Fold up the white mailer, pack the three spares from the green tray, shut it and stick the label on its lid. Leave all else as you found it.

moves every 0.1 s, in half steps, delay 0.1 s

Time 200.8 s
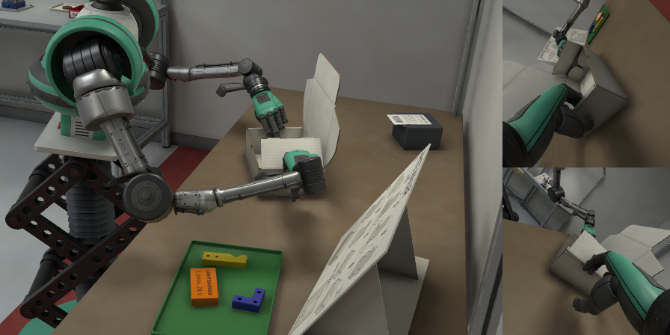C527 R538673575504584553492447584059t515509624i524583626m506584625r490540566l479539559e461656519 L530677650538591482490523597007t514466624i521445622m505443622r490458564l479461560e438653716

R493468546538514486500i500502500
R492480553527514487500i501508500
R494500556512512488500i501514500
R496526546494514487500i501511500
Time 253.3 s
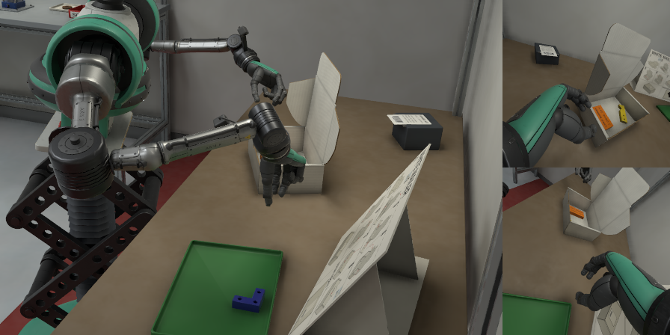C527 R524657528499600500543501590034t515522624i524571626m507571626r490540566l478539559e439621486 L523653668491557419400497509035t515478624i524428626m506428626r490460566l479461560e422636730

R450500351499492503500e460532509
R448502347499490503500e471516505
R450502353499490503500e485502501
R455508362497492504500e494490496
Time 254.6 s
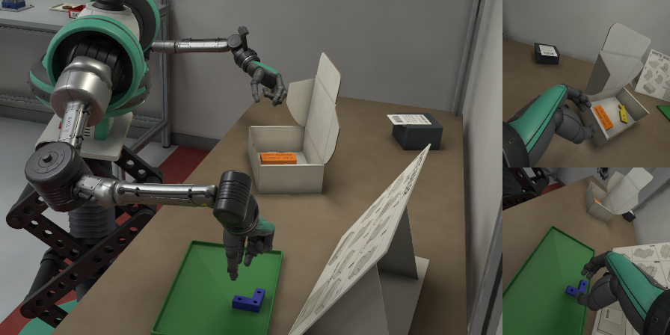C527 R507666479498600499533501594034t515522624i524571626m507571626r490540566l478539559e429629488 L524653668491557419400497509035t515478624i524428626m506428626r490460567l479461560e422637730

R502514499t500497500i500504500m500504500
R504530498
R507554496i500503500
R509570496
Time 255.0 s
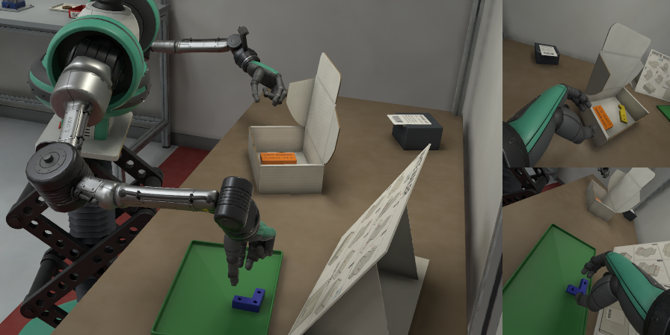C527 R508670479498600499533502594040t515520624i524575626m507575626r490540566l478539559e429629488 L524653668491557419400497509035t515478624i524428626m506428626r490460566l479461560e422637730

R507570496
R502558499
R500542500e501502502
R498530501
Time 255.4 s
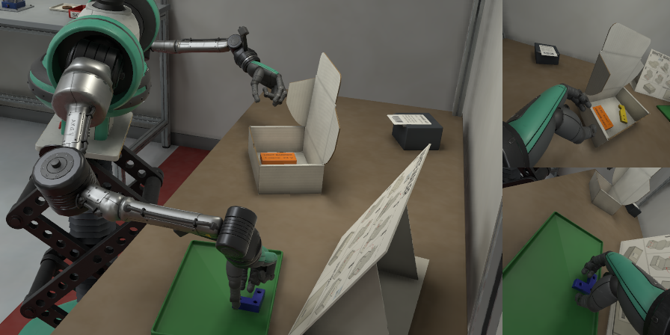C527 R508682478497600499533502594041t515519624i524575626m507575626r490540566l478539559e431632489 L524653667491557419400497509035t515478624i524428626m506428626r490460566l479461560e422637730

hold
R500508500
hold
hold
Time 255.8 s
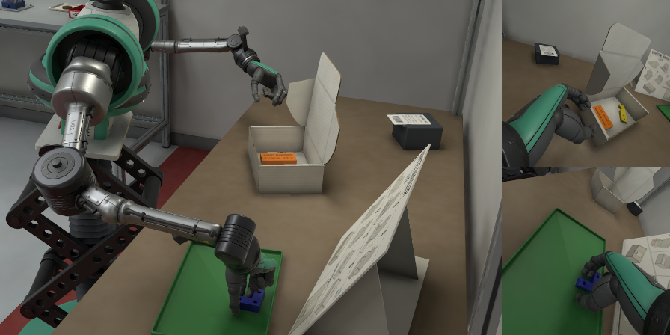C527 R508685478497600499534502594041t515519624i524575626m507575626r490540566l478539559e431632489 L524653667491557419400497509035t515478624i524428626m506428626r490460566l479461560e422636730

hold
Rt500506500i500494500m500494500
hold
Ri500494500m500494500
Rt500504500i500494500m500494500
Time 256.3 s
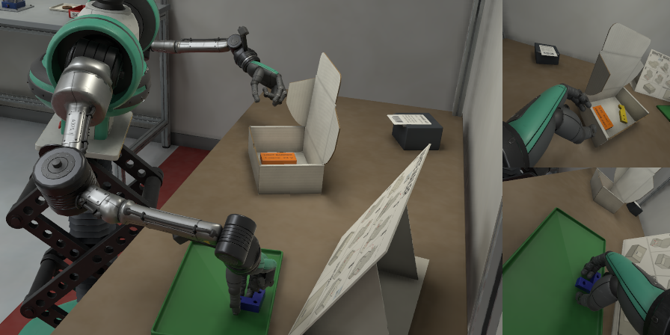C527 R508685478498600499534502594033t515523624i524571626m507571626r490540566l478539559e431632489 L524653668491557419400497509035t515478624i524428626m506428626r490460566l479461560e422636730

Rt500504500i500494500m500494500
Rt500504500i500494500m500494500
Rt500504500i500494500m500494500
Rt500505500i500494500m500494500
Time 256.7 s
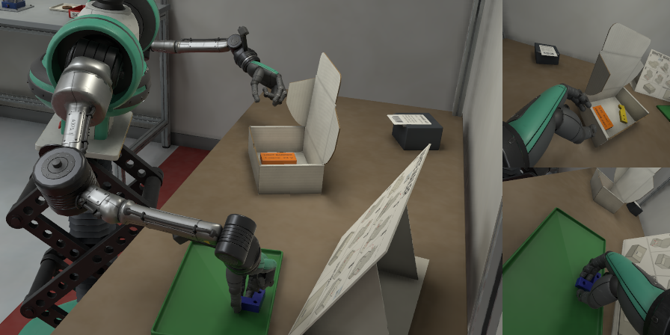C527 R508685478497600499534502594021t515528624i524564626m507564626r490540566l478539559e431632489 L524653668491557419400497509035t515478624i524428626m506428626r490460567l479461560e422636730

Ri500494500m500494500
Rt499500500m500499500
Rt500508497i499496498m499496497
Rt501517495i498494497m499493496r500500497l501500498
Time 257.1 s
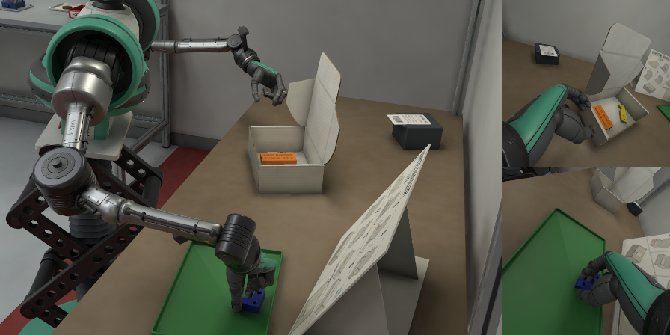C527 R508685478498600499533502594015t515529625i524558626m507560627r490540566l478539559e431632489 L524653668491557419400497509035t515478624i524428626m506428626r490460567l479461560e422636730

Rt502523492i498492496m499490495
Rt502521493i498491497r500500497l501500497
R500494500i499490496r500500497
R500484500r500500497l500500498
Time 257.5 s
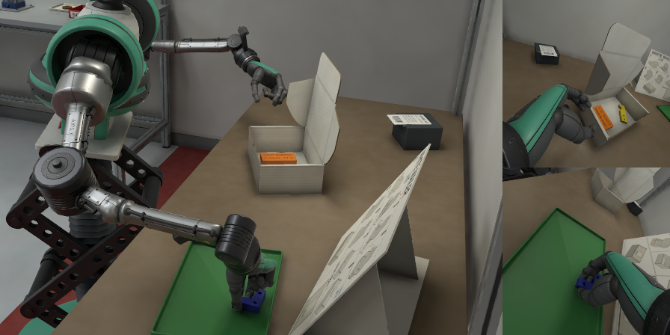C527 R508685478497600499534502594013t515531624i523559625m506559625r490540563l479539557e431632489 L524653667491557419400497509035t515478624i524428626m506428626r490460566l479461560e422636730

R500466500r500500497l500500498
R500448500
R503440501r500501497l500501498
R503452501
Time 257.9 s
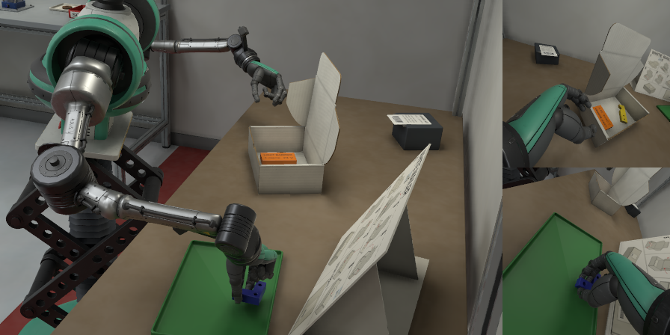C527 R508678478498600499534502594013t515531624i524558625m506559625r490540560l479539554e430630488 L524653667491557419400497509035t515478624i524428626m506428626r490460567l479461560e422636730

R500472500l500501498
hold
Rr499501499l500501498
R500502500
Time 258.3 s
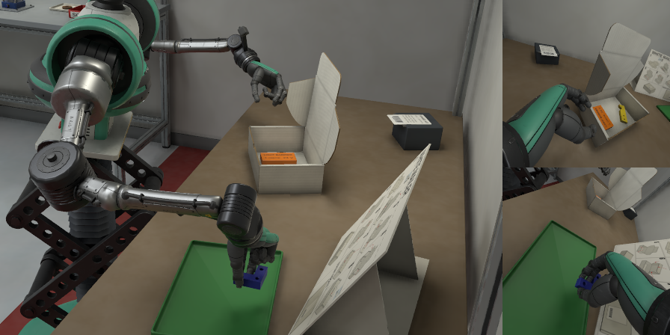C527 R509671478498600499534502594013t515531624i524558625m506559625r490541558l479541552e430629488 L524653668491557419400497509035t515478624i524428626m506428626r490460567l479461560e422636730

hold
R500500500r500501499
R500488500
R501472502
R503450505
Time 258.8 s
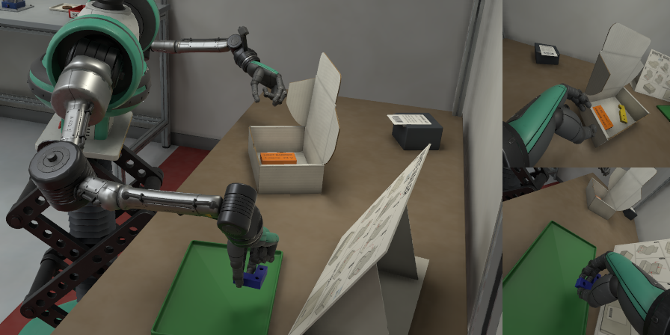C527 R509671478497600499534502594013t515531624i524558625m506559625r490542556l478541551e430629488 L524653667491557419400497509035t515478624i524428626m506428626r490460566l479461560e422636730

R505438515500498500500
R515442544500496500500
R524460577500496500500e508484494
R535482612500494500500
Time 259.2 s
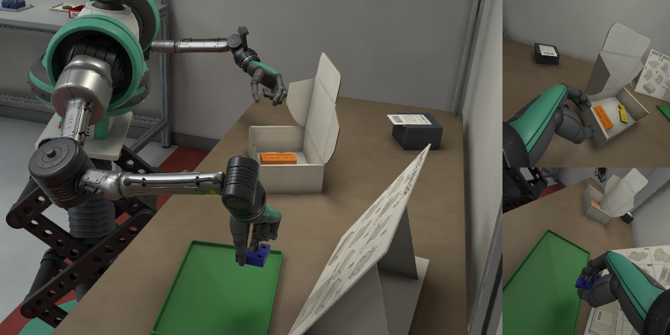C527 R510659482498600499532502595013t515531624i524558625m506559625r490542556l478541551e431626487 L523653667491557419400497509035t515478624i524428626m506428626r490460567l479461560e422636730

R540498632500492500500
R543504644502492499500
R544506641502492499500
R538506628502492499500
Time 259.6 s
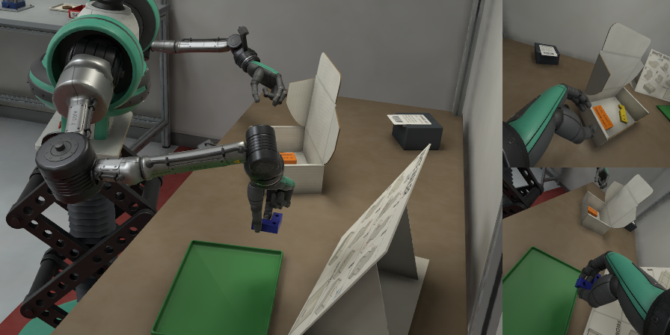C527 R518657506497600498528503596013t515531624i524558625m506559625r490542556l478541551e435623486 L524653668491557419400497509035t515478624i524428626m506428626r490460566l479461560e422636730

R535506612502494499500e551504509
R537506611504496498500e562552527
R542506627504494498500
R545504638501492497500
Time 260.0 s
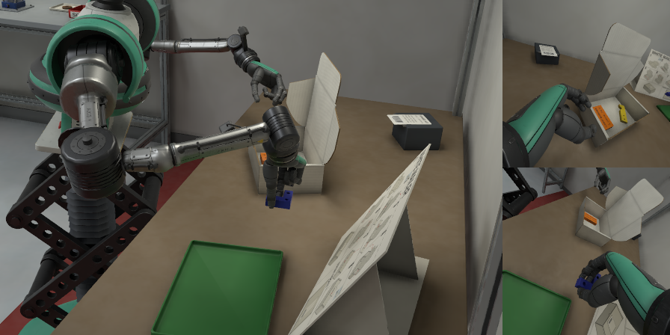C527 R525658530497600498523502597013t515531624i524558625m506559625r490542556l478541551e445623487 L523653668491557419400497509035t515478624i524428626m506428626r490460566l479461560e422636730

R546502644501490497500
R542504644501490497500
R535506645501488497500
R529508646501486497500
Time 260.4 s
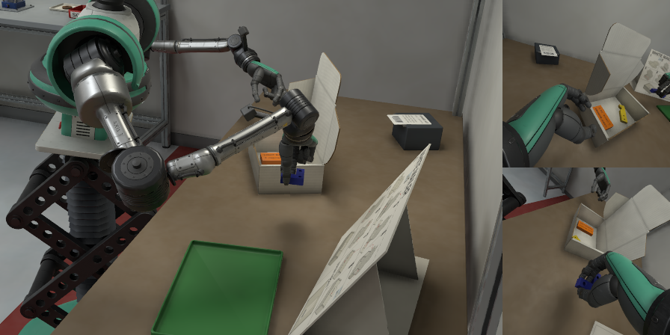C527 R534658558497600499517502599013t515531624i524558625m506559625r490542556l478541551e464635500 L524653668491557419400497509035t515478624i524428626m506428626r490460566l479461560e422636730

R523508647502482499500
R517510648502478499500
R513510649502476499500
R510514640502478499500
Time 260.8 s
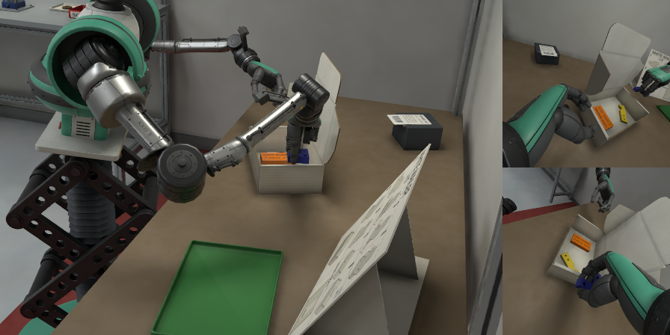C527 R539660587497600499505502600013t515531624i524558625m506559625r490542556l478541551e480640518 L524653667491557419400497509035t515478624i524428626m506428626r490460567l479461560e422636730

R509520618502482499500
R505538589501486497500
R502564555
R501586524502496499500
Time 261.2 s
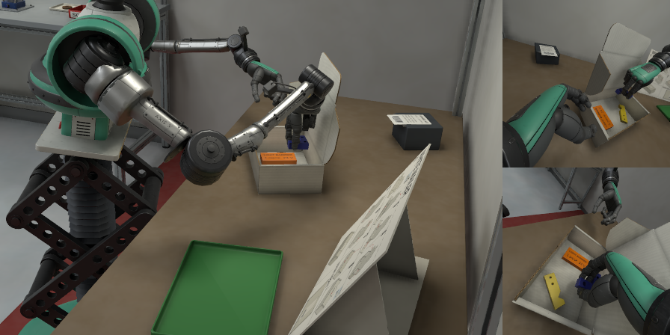C527 R541663611497600498491501600013t515531624i524558625m506559625r490542556l478541551e489640536 L524654668491557419400497509035t515478624i524428626m506428626r490460566l479461560e422637730

R500590504
R500578500
R497558499
R498542501
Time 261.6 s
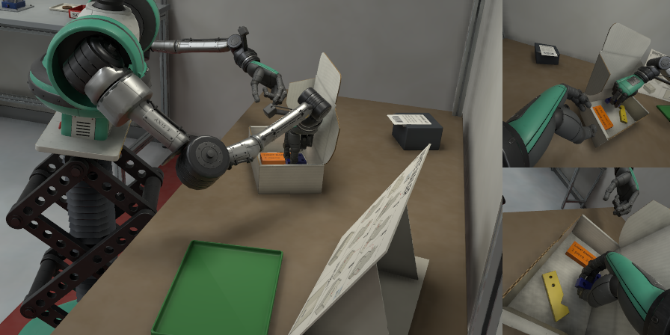C527 R541679614497600499489501599013t515531624i524558625m506559625r490542556l478541551e486645538 L524653667491557419400497509035t515478624i524428626m506428626r490460566l479461560e422637730

R499530498
R500520500
R499512498
hold
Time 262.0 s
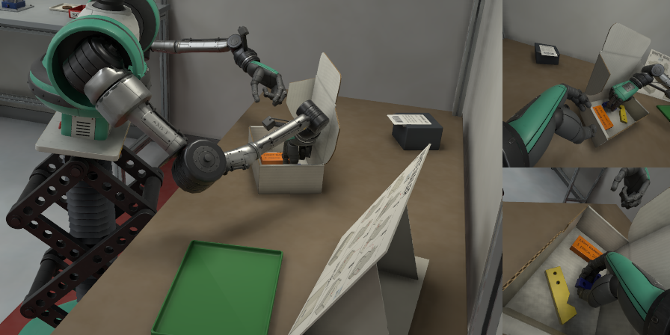C527 R541686614497600499489501599013t515531624i524558625m506559625r490542556l478541551e485647539 L524653668491557419400497509035t515478624i524428626m506428626r490460566l479461560e422637730

hold
R500502500500500500500
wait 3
Rm500491497r500501500
Rt501509498i499495499m500496499
Rt500499500i500501500m499500500r500499500
Rm499501500r500499500
Rt500499500i500502500m500502500
Rt500498500i500502500m500502500
Rt500497500i500503500m500504500
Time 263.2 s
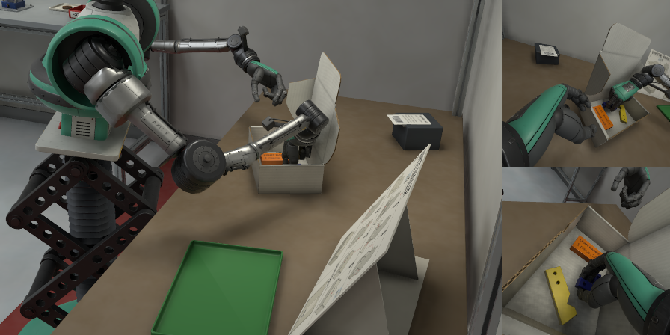C527 R541686614497600499489501599017t515529624i524560625m506561625r490542556l478541551e485647539 L524653668491557419400497509035t515478624i524428626m506428626r490460566l479461560e422637730

Rt500491500i500510500m500512500r500498502l501498502
Rt500493500i500510500m501514500r500499506l501498505
Rt500496500m501513500r500499506l501498505
Rl500499503
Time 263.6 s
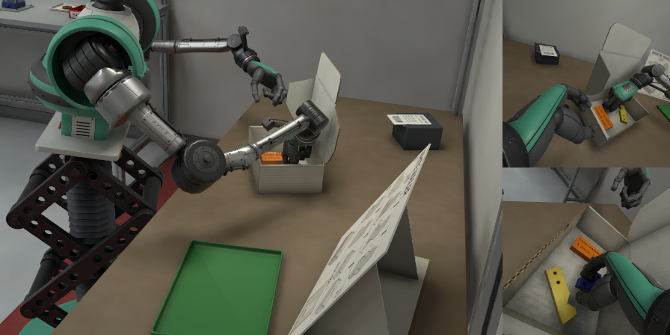C527 R541686614497600499489501599035t515521624i524570625m506572625r490540560l479539554e485647539 L524653668491557419400497509035t515478624i524428626m506428626r490460566l479461560e422637730

Rr500500502l500500502
Rr500500502l500500502
R500494500m500501500r500500502
R500480500m500499500r500500502l500500502
R502448499m500497500r500500502
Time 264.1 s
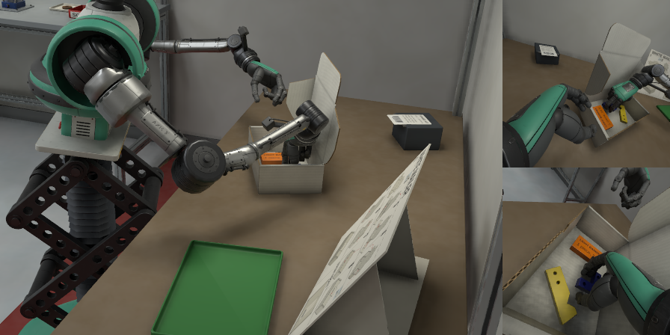C527 R541685614497600499489501599038t515521624i524571625m507577625r490540564l479539558e485647539 L524653668491557419400497509035t515478624i524428626m506428626r490460566l479461560e422637730

R502412499m500495500l500500502
R503396492500504500500 L497502495503500501500
R502404477500510504500 L493502490507500501500
R502434441502522513500 L486502480516498501500
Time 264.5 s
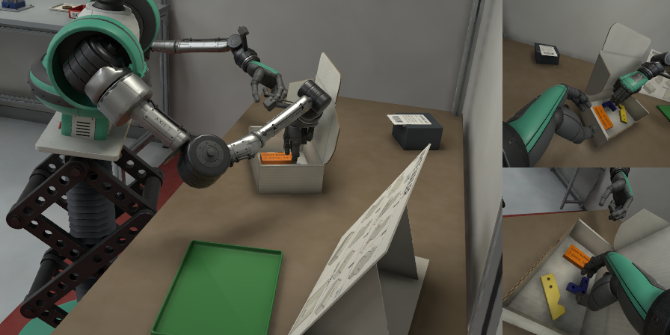C527 R541670614498600499490501600036t515521624i524571625m507573625r490540566l478539560e488643538 L523653667491558419400497509035t515478624i524428626m506428626r490460566l479461560e422636730

R503464401503536521500 L478500468525496501500
R500488377504544527500 L475500452533496504500
R500494373504546527500 L475500439538496504500
R502498381504544527500 L477502435538496506500e553446518
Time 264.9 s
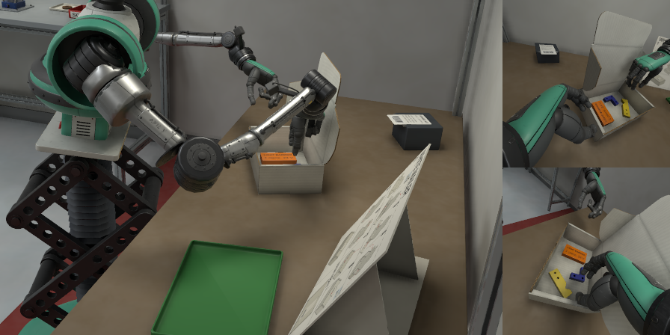C527 R541660598486599503512498599035t515521624i524572625m507572625r490540566l478539560e484641527 L520654662491569429400494507035t515478624i524428626m506428626r490460567l479461560e423628734

R505500402505540524500 L488504439536496505500e564512493
R507502423509538522500 L501504442531496505500e573574467
R509502436511536522500 L509504440529498504500e585594447
R512504438513538522500 L505504433531498505500e597584435
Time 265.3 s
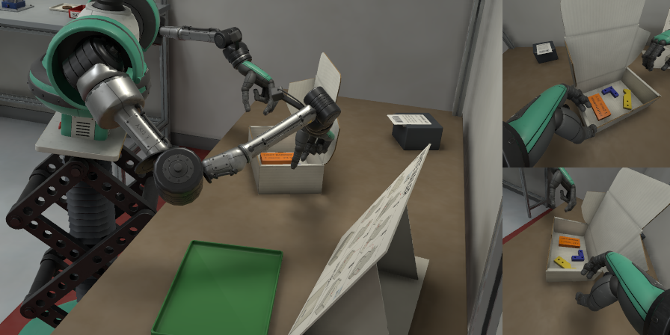C527 R541659578472595514540498592035t515521624i524572625m507572625r490540566l478539560e476641515 L517655651491585448400490501035t515478624i524428626m506428626r490460566l479461560e435628734

R523508442523552529500 L495506416538496506500e621568419
R534510448534566537500 L483506401545494505500e640544403
R541516460542574540500 L485508405545496505500e636524396
R543514474544576536500 L492508424538496504500e611510404
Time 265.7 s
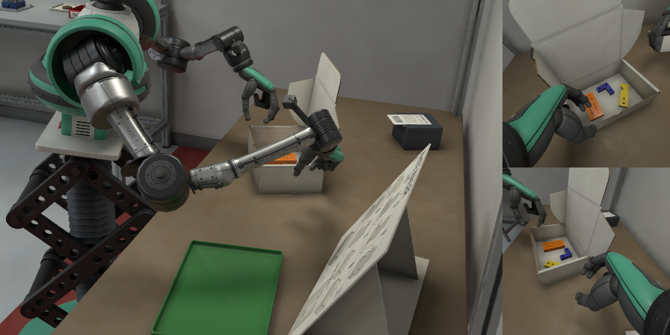C527 R545660567464584540570497572035t515521624i524572625m507572625r490540566l478539560e469643510 L516656636489595469401487495035t515478624i524428626m506428626r490460566l479461560e457642718

R547516492540572532500e460526495 L495520449526498503500e568506429
R550512507533562526500 L495528471516498501500
R545506518520544513500 L497530490
R532504524506524504500 L499524498
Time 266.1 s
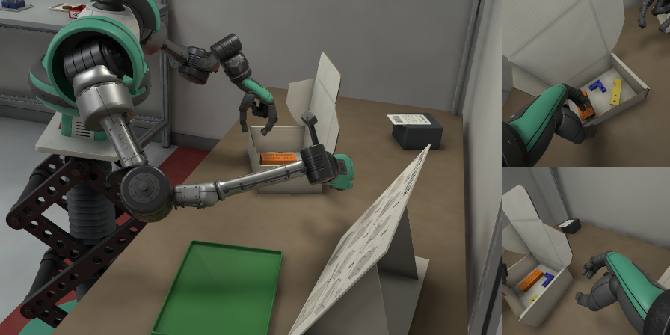C527 R555661565475561576595502530035t515521624i524572625m507572625r490540566l478539560e462648509 L515659625488599488401487490035t515478624i524428626m506428626r490460566l479461560e472644704

R518502518500510500500 L498516501
hold
hold
L500502500
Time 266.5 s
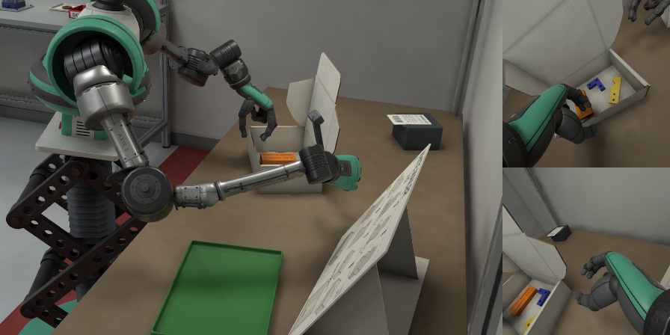C527 R560662568483558580598503519035t515521624i524572625m507572625r490540566l478539560e463649511 L515662625488599489401487490035t515478624i524428626m506428626r490460566l479461560e471645703

hold
hold
hold
L496500502
L496498500
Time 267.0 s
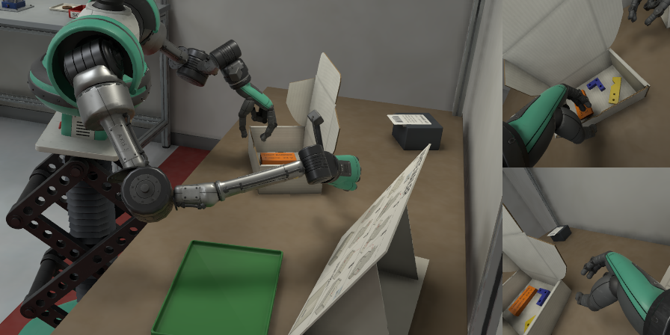C527 R560662568483558580598503519035t515521624i524572625m507572625r490540566l478539560e462649511 L515662625488599489401487490035t515478624i524428626m506428626r490460566l479461560e471645703

hold
hold
hold
L500504513494500501500
L498506528487498504500
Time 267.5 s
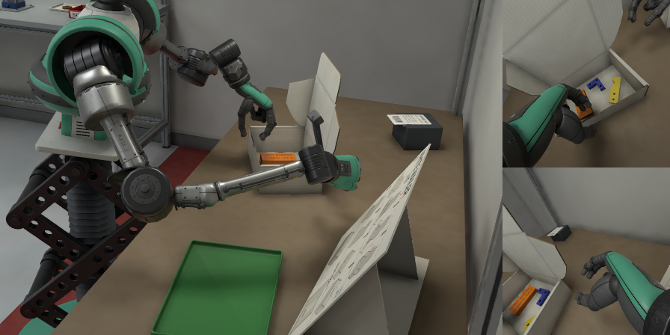C527 R560662568483558580598503519035t515521624i524572625m507572625r490540566l478539560e462649511 L515662625488599489401487490035t515478624i524428626m506428626r490460566l479461560e471645703

L494510547478496506500
L493518554473496504500
L495536545479498503500
L496550524
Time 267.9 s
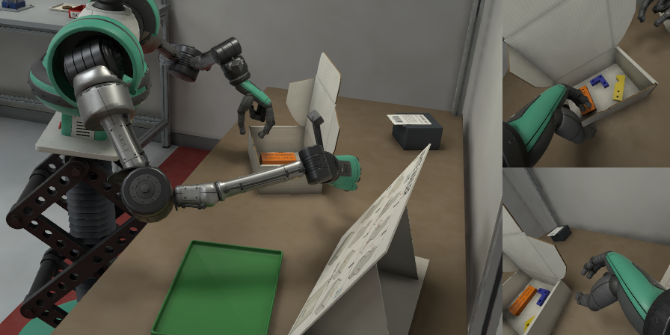C527 R560662568483558580598503519035t515521624i524572625m507572625r490540566l478539560e462649511 L514663632486596476402483490035t515478624i524428626m506428626r490460566l479461560e461644714

L497550508
L498542501
L500524500499498498500
hold
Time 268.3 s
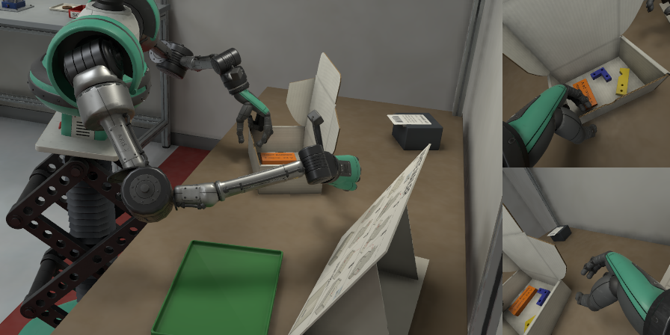C527 R560662568483558580598503519035t515521624i524572625m507572625r490540566l478539560e462649511 L513672635485595472402482491035t515478624i524428626m506428626r490460566l479461560e454645718

hold
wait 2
L499502498
hold
L499502498
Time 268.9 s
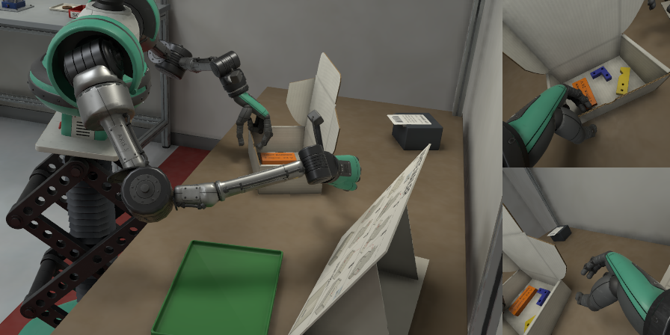C527 R560662568483558580598503519035t515521624i524572625m507572625r490540566l478539560e462649511 L513673635486595472402482490035t515478624i524428626m506428626r490460566l479461560e453645718

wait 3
Lt500496500i500507499m500505499
Lm500505499
Lt500496500i500507500m500505500
Lt500496500i500505500m500504500
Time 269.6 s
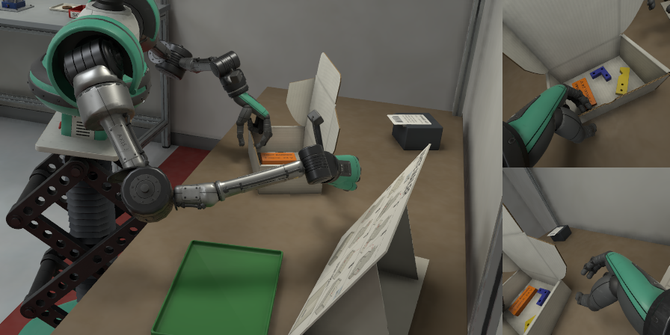C527 R560662568483558580598503519035t515521624i524572625m507572625r490540566l478539560e462649511 L513673635486595472402482490028t515475624i524433625m506431625r490460566l479461560e453645718

Lt500496500i500504500m500504500
Lt500496500i500506500m500505500
Lt500496500i500505500m500504500
Lt500496500i500505500m500504500
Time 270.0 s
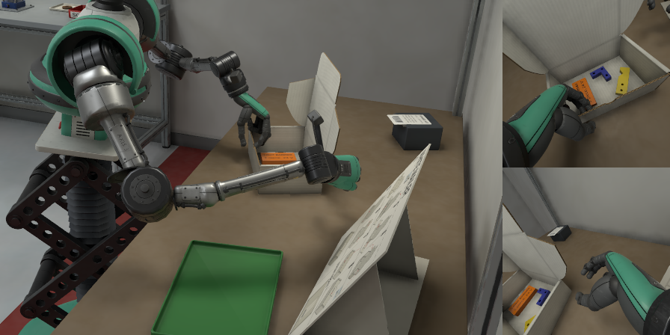C527 R560662568483558580598503519035t515521624i524572625m507572625r490540566l478539560e462649511 L513673635486595472402482490018t515471624i524439625m506436625r490460566l479461560e453645718

Lt500496500i500506500m500505500
Lt500496500i500501500
Lt500496500m500505500
Lt500496500m500505500
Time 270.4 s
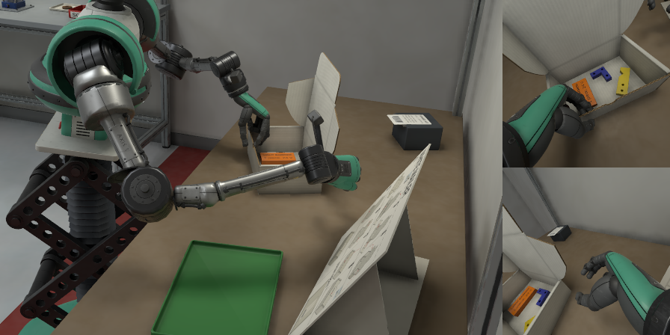C527 R560662568483558580598503519035t515521624i524572625m507572625r490540566l478539560e462649511 L513673635486595472402482490009t515466624i524444626m506442625r490460566l479461560e453645718

Lt500496500m500501500
Lt500495500m500499500
L500508500t500495500
L500514500t500494498i499504499m500504499l500500499
